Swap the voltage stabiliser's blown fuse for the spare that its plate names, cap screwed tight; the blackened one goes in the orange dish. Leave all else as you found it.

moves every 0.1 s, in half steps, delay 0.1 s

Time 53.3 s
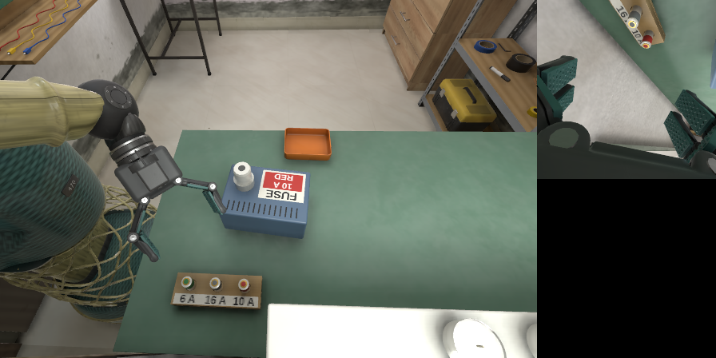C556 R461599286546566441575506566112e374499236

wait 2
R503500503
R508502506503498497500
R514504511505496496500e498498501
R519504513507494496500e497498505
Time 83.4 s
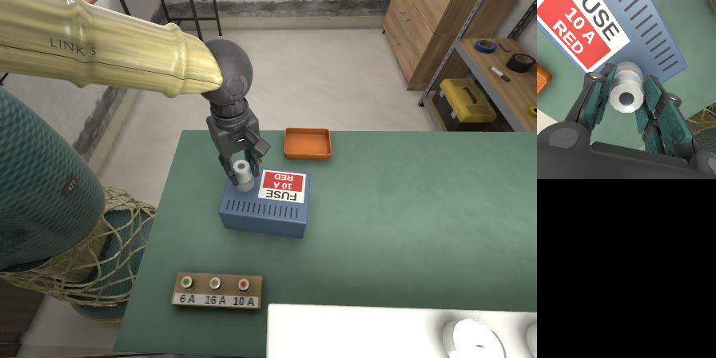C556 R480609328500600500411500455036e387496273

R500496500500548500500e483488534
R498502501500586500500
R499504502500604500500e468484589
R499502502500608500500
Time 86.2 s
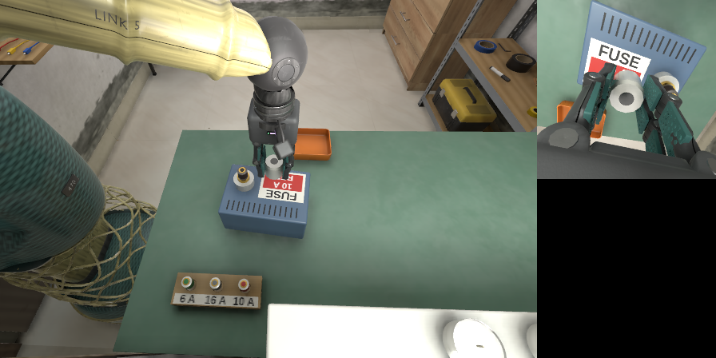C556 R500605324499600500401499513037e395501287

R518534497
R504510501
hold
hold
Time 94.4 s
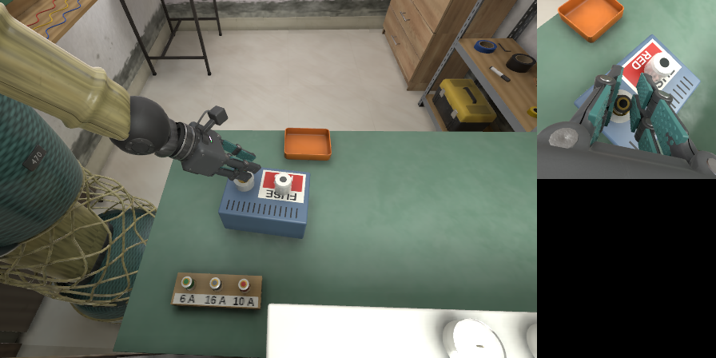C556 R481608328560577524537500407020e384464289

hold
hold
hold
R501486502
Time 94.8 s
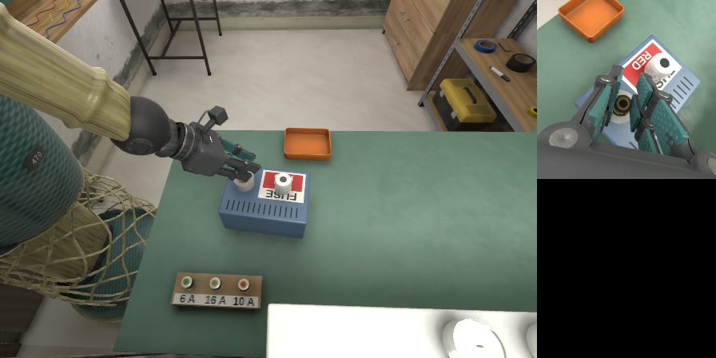C556 R481608328560577524537500407020e384464288

R501472502
R498458501
R501452504
R515446516500498500500
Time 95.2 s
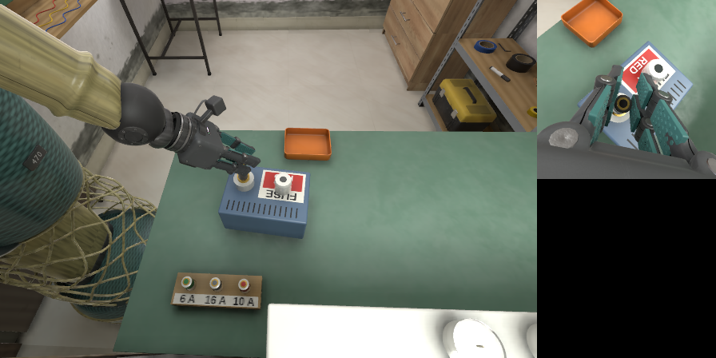C556 R482600329560577524537500407020e378461287

R529448535500494500500
R549466559500490500500
R564490575500488500500
R570508582500486500500
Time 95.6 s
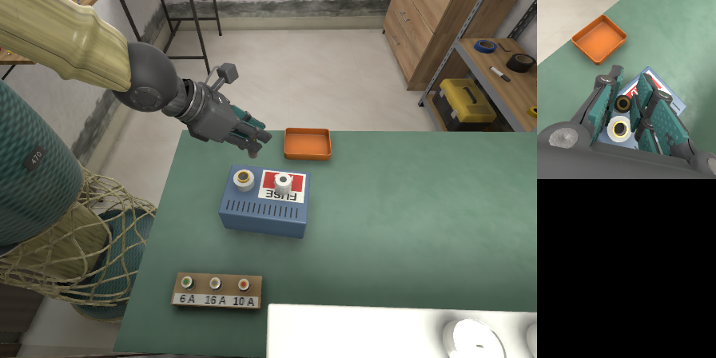C556 R492593340558577527543500410020e381463290

R567518580501486498500
R564530577501486498500
R561544574501488498500
R558558570502488499500
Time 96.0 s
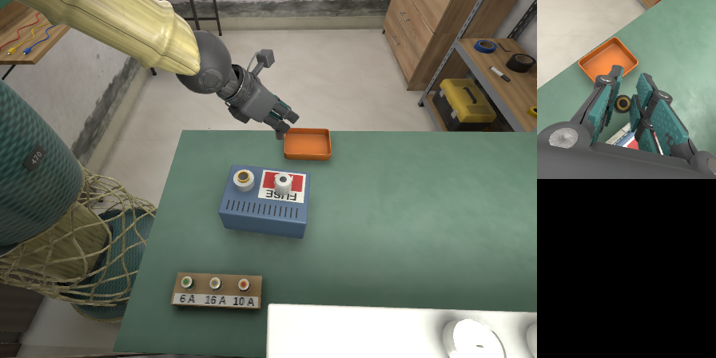C556 R506599357555577533552500414020e397473296

R555566565502488499500
R551568560501490498500
R550568558499490498500
R545564555499492498500
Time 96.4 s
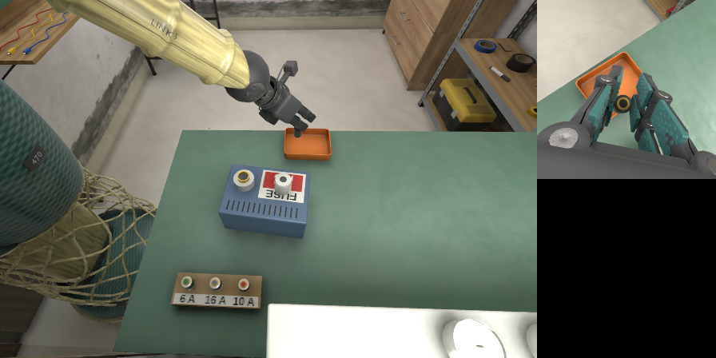C556 R518614371552577538559500419020e414488301

R536554546501492498500
R519530523
R506508505
R498498501500500500500
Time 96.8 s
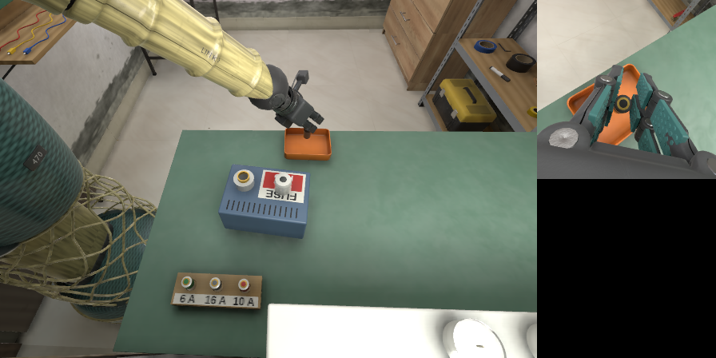C556 R524622377551576540562500421020e421496304

hold
hold
R502516499
R499534498
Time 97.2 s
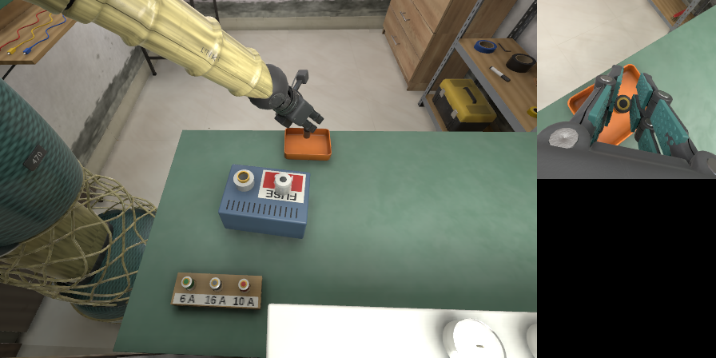C556 R524623378551577540562500421020e422496304

R500548500
R500550500
R500534500
R499516498
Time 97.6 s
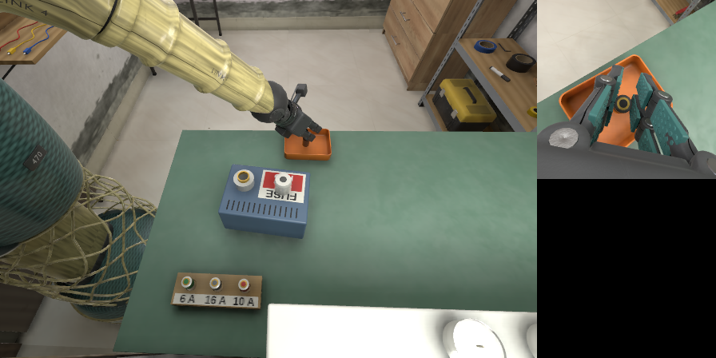C556 R524632378551577540562500421020e426502305

R500506500
R500502500500500500526
hold
hold
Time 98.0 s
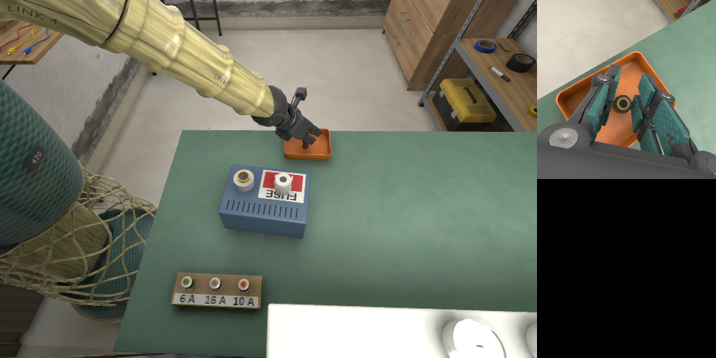C556 R524633377551577540562500421045e426502305

hold
hold
hold
R498472501
R498442499
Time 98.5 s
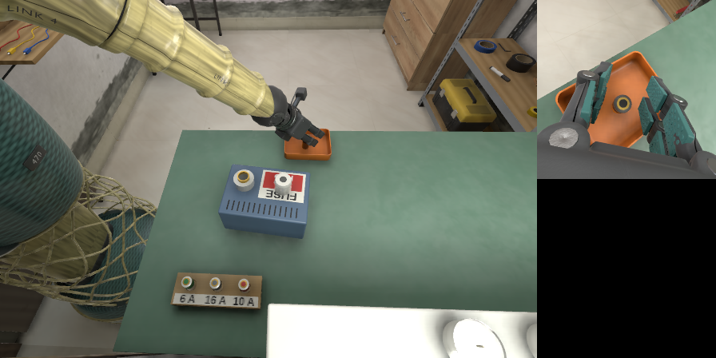C556 R524631377551577540562500421046e425501305

R492422486500504500500
R485416471500508500503
R479414458500512500500
R474416447499514502504
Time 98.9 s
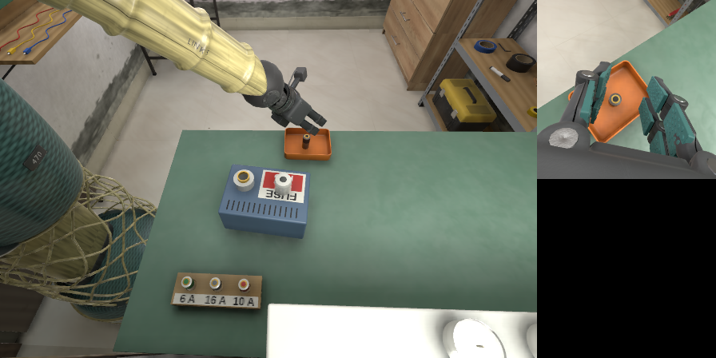C556 R521613372553576537557500418049e414488303

R468424434499516502500
R465438423500518500500
R460456414500522500500
R457472410499524502500
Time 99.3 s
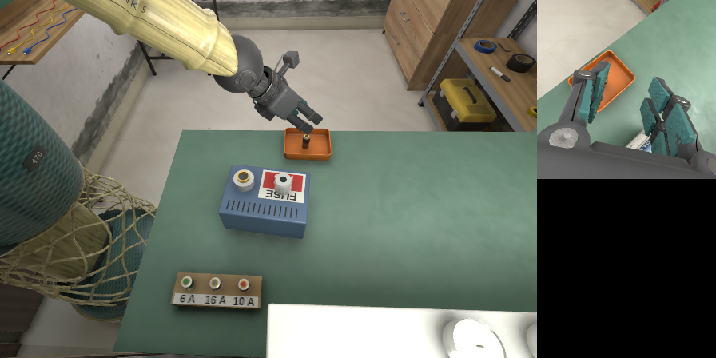C556 R513599355558576529545500411051e398474300

R456486407499524502500
R457496404498524501500
R456500400500526500500
R455502403499526502500
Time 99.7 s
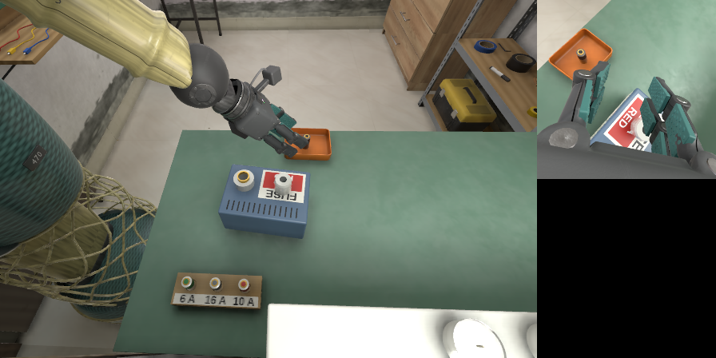C556 R503597334562576518528501404051e386466300

R455502403499524502500
R455502403499524502500
R454504401498526501500
R453504403498526501500
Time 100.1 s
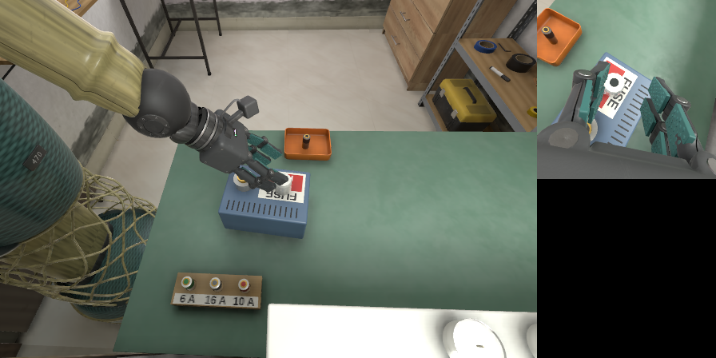C556 R493597312564577507509501400051e377462300

R454512407499526502500
R457522404499526502500
R460538407498524501500
R461554416498522501500
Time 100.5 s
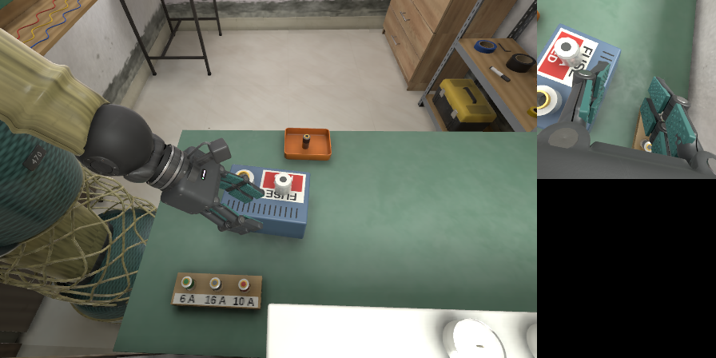C556 R483601292563577495491501400051e374460300

R466572427499518502500
R472580439498516501500
R477578449498514501500
R480564460498512501500e556528484
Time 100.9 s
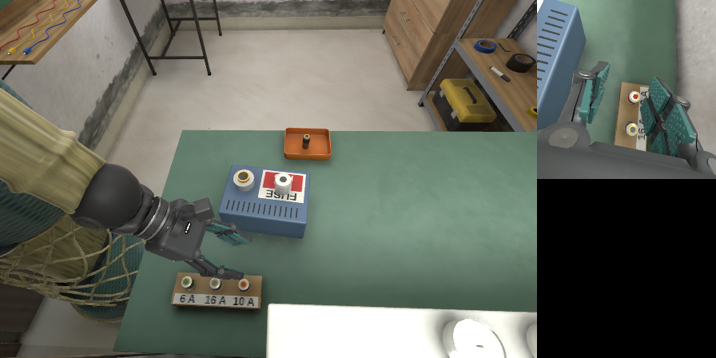C556 R476618278562578487479500402051e385466298

R487536479e532518488
R495512491500502500500e511508501
R498500501
hold
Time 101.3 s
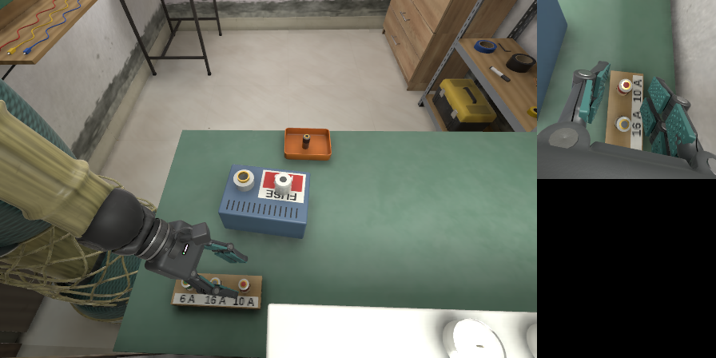C556 R474622275561578485476500403051e389468296

R502504499500500500497
R513516496
R525530493500500500493
R535540490
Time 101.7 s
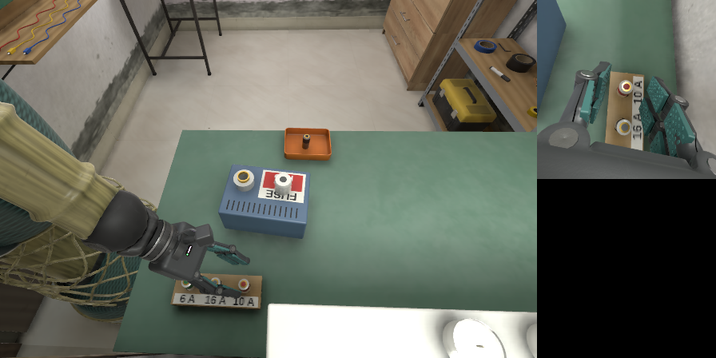C556 R477626274561578485476500403044e394471295

R536544489
R525530493
R512514497500500500460
R504504499500500500460
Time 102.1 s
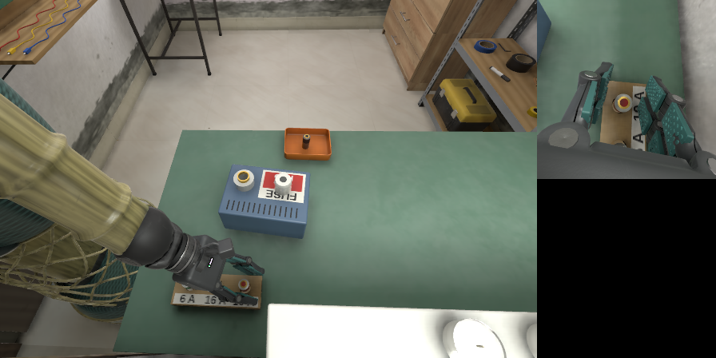C556 R483633272561578485476500403032e402476292

R501500502500500500468
R501500502
hold
R500500500
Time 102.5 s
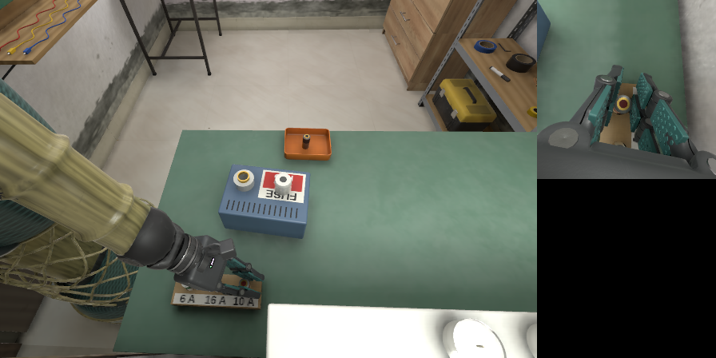C556 R483633272561578485476500403020e402476292

hold
hold
R500488500
R500476500
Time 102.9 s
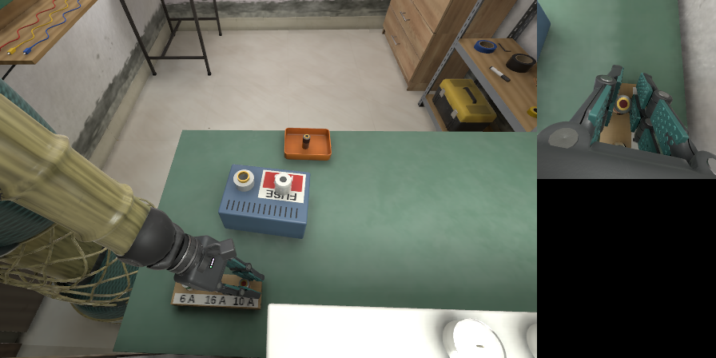C556 R483632272561578485476500403020e402476292

R498466501
R498458501
R501442502
R500428506500498500500
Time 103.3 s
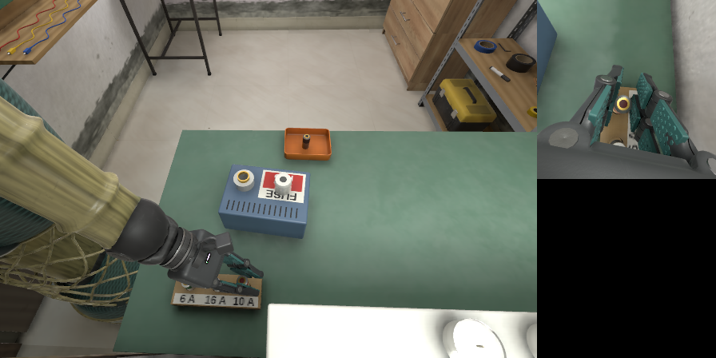C556 R483622272561578485476500403020e393470294

R500424527500492500500
R498432551500486500500
R500444571500478500500
R500450584500474500500
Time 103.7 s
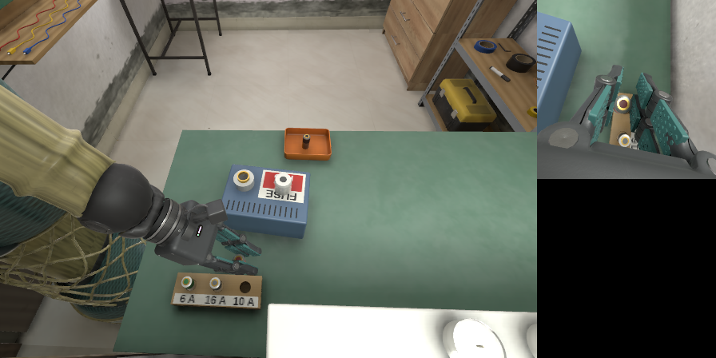C556 R483607283562578491487500401020e380463296

R497456588500472500500
R495464591500472500500
R497472595502470499500
R499480596502470499500
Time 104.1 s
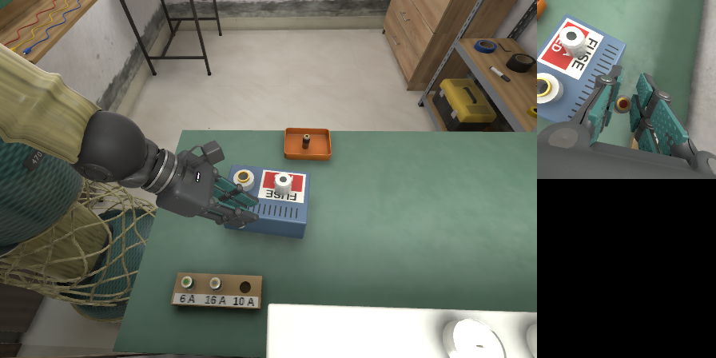C556 R482599303563578504507499400020e372459295

R497490597502468501500
R497496597502470501500
R498498586500472500500
R496500572500476500500
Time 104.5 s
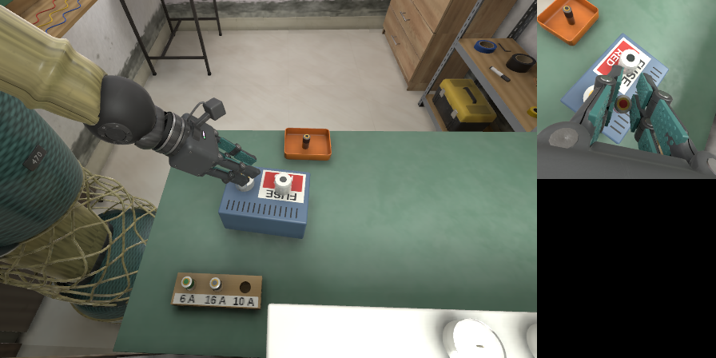C556 R482598323560578518529499404020e373459292

R498500542502486499500
hold
hold
hold
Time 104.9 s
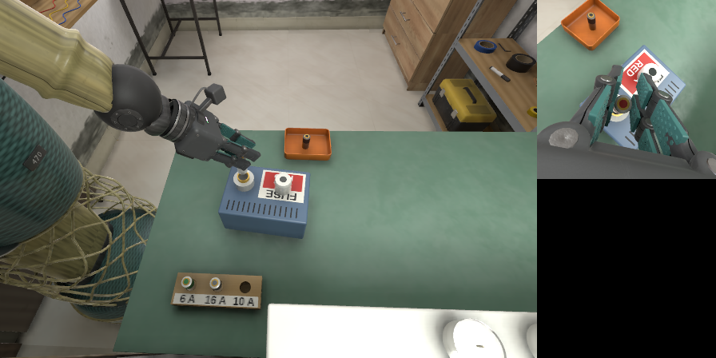C556 R482598328559578522535500406020e375460289

R498508501
R498518501
R498526501
R500530500
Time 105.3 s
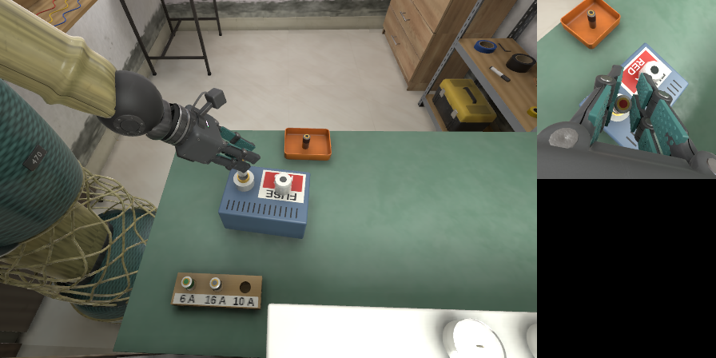C556 R482601328559578522535500406020e378461290

R500532500
R498534501
R500524500
R500514500
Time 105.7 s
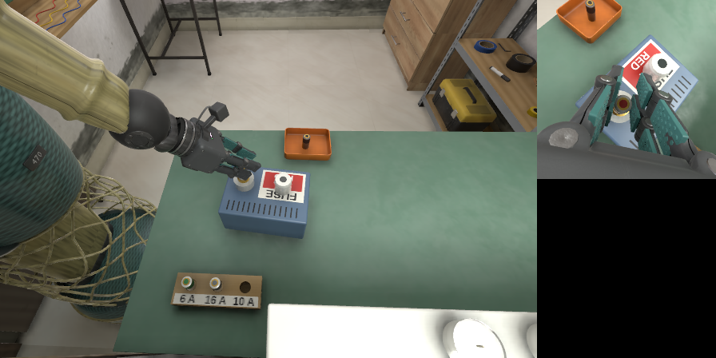C556 R482608328559578522535500406020e383464291

R498506501
R498504501500500500526
R500504500
hold
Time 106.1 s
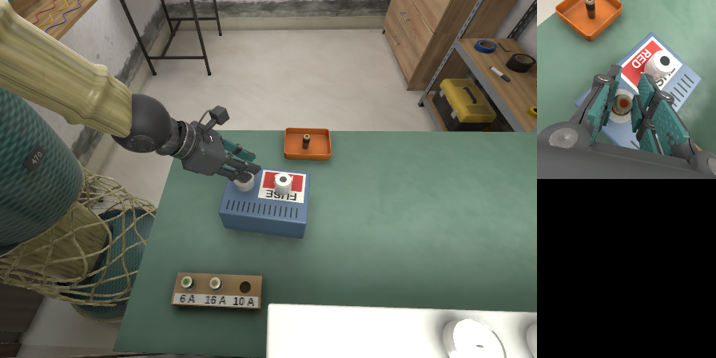C556 R482609328559578522535500406044e384464291

hold
hold
hold
hold
R500476500
